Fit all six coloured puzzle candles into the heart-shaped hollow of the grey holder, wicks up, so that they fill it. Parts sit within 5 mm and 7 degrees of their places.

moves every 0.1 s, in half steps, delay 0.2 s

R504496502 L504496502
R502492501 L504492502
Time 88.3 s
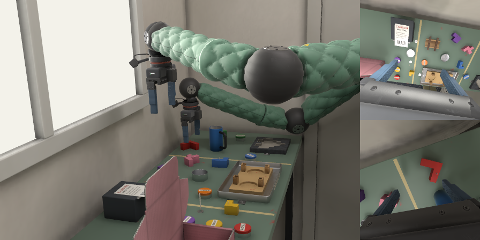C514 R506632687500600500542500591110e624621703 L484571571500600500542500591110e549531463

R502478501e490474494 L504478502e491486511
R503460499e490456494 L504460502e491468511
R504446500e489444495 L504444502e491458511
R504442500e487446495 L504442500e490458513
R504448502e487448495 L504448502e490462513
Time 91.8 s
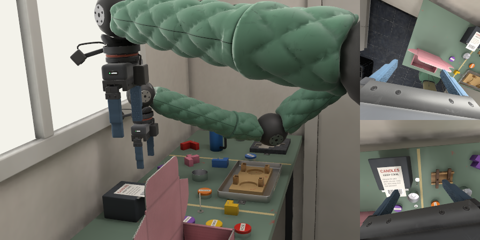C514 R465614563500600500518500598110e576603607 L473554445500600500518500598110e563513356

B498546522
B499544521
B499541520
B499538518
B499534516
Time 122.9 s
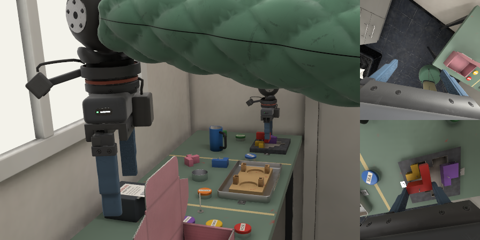C514 R587633684500600500535500594058e675487666 L480554376500600500505500600110e581513300

hold
hold
hold
hold
R503496497
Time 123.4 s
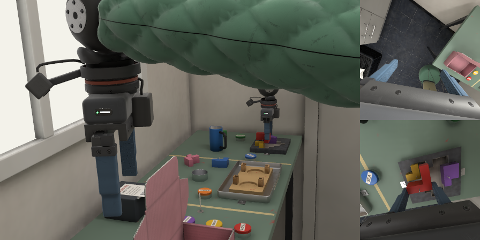C514 R588633684500600500535500594058e674487666 L480554376500600500505500600110e581513300

R502504496
R502512496
R501518498
R500518500
R501520498
R501520498
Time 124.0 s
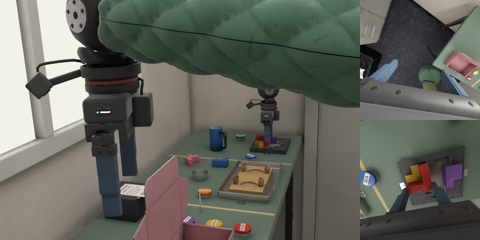C514 R587637684500600500535500594058e673490667 L480554376500600500505500600110e581513300

R502514496
R503508499
R503500499
hold
hold
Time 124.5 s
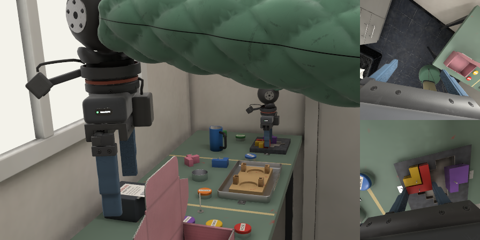C514 R587641684500600500535500594058e672493668 L480554376500600500505500600110e581513300

hold
hold
R501496498
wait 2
R501496498
hold
R501496498502500501510
hold
R503496497500500500500
hold
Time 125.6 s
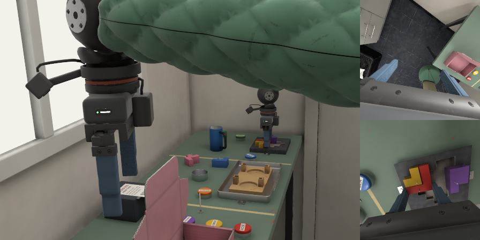C514 R587641684500600500535500594068e672493668 L480554376500600500505500600110e581513300

R503496499
R501484498
R501470498
R496448494
R489436485500500500495
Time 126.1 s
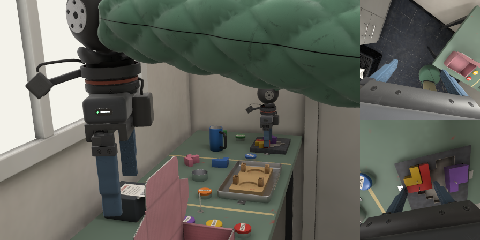C514 R587638684500600500535500594068e672491667 L480554376500600500505500600110e581513300

R464438461500498500500
R438454440500496500488
R414474419500496500500
R405488411500496500500
R400496407500496500500
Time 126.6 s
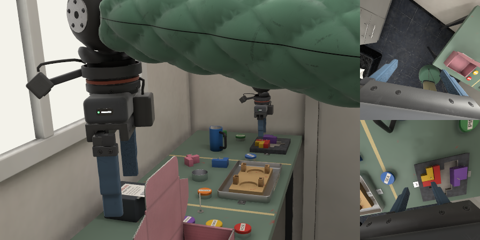C514 R572627670500600500533500594056e672491667 L480554376500600500505500600110e581513300

R403496409500496500500
R407498410499496502500
R410500413499494502497
R422510422
R435522437
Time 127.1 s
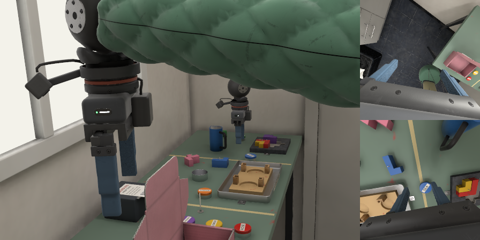C514 R549627650500600500529500596056e661515670 L480554376500600500505500600110e581513300

R462534461502498501500
R482536480
R497526492
R501512498
hold
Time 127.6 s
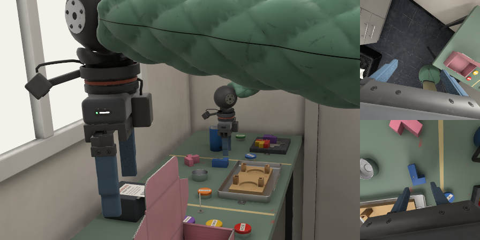C514 R539635641500600500528500596053e653531669 L480554376500600500505500600110e581513300

hold
hold
hold
R501504498
R500512500
R500524500
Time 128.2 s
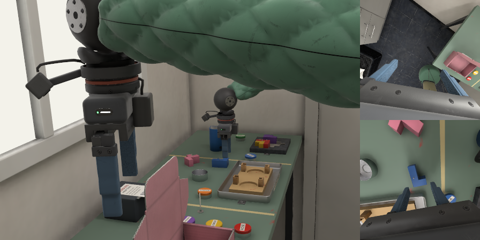C514 R538636641500600500528500596053e652532669 L480554376500600500505500600110e581513300

R501528498
R501524498
R501514498500500500460
R501506498500500500460
R503500497500500500460
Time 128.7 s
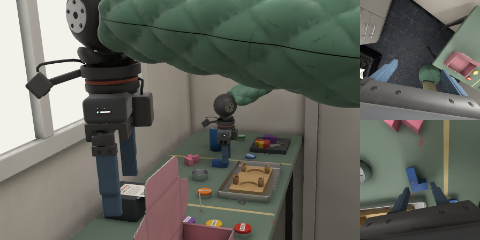C514 R538643641500600500528500596053e651536668 L480554376500600500505500600110e581513300

R503496499499500502460
R503494499499500502490
R503496499500500500490
R503494499500500500490
R501486498
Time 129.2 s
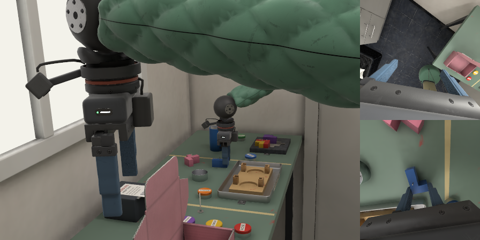C514 R538643641500600500528501596038e651535668 L480554376500600500505500600110e581513300

R503472499
R504450500502498501500
R508430506502492501500
R522420520500476500500
R540426534498458499500
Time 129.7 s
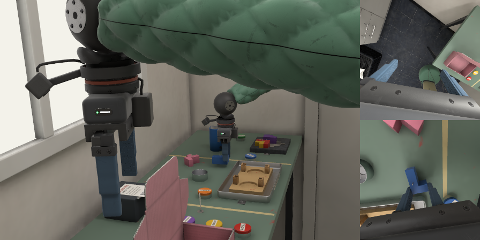C514 R539634642499600500525500597038e653530669 L480554376500600500505500600110e581513300

R557446551500448500500
R566466561500446500500
R570482567501446498500
R570490567501446498500e529444497
R573496569500444500500e530450495
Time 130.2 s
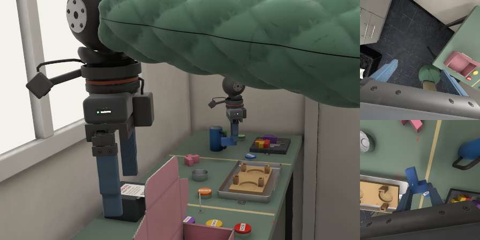C514 R552623655500600500482500598038e664507670 L480554376500600500505500600110e581513300

R571496568500444500500
R571496568500446500500
R574496567500444500500
R570494566502446501500
R570496567502446501500
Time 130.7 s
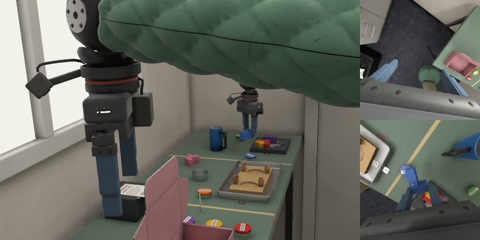C514 R569623671500600500441501581038e673491667 L480554376500600500505500600110e581513300

R569502565500446500500
R567508562500448500500
R560520555500458500500
R547530543500470500500
R529536525
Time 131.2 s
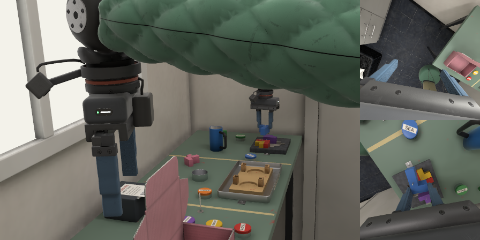C514 R587624689500600500410500544038e678483665 L480554376500600500505500600110e581513300

R513534510503494499500
R504524500
R502510496500500500500
hold
hold
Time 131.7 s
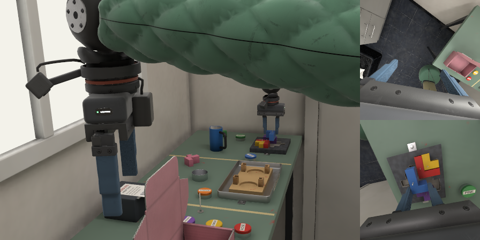C514 R592633694500600500406500535038e676487666 L480554376500600500505500600110e581513300

hold
hold
R500498500
R500500500500498500500
R503506499
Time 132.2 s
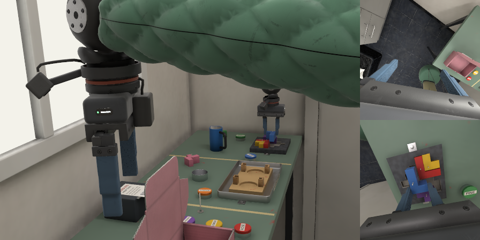C514 R592633693500600500406500535038e676487666 L480554376500600500505500600110e581513300

R503512499
R501516498
R499518497
R501520498
R503520497
